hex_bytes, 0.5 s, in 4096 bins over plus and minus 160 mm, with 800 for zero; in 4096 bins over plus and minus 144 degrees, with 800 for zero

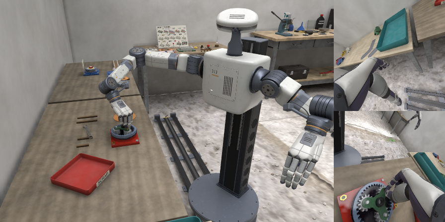R -208 619 1111, -1 100 0, 75 1 -66, 0, tips 16 41 123, 17 53 124, 6 44 70, -10 40 62, -21 40 56. L 391 517 622, 0 100 0, 72 0 69, 96, tips 15 12 123, 21 -106 124, 4 -106 125, -13 -107 122, -28 -104 102. Base. Camera 705, 0 44 90, 100 1 0

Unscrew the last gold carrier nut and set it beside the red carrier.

8157FE7FB8027FE4AFFE98008008008008008008008037CD80180B7DC7FB8107DF800800800800800800000800800800800800800800800800800800800800800800800800800
